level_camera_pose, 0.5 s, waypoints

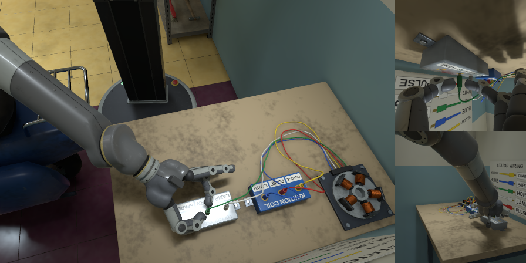R 49 618 111, 75 55 -37, 44 0 90, 18, tips 0 -21 158, 30 119 162, 0 19 160, -30 118 162. Camera 674, 4 88 48, 100 -4 0
R512655278575555463544500590018t500500500i500500500m500500500r500500500

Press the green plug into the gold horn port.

R514651277575555463544500590018i500506495r500506495
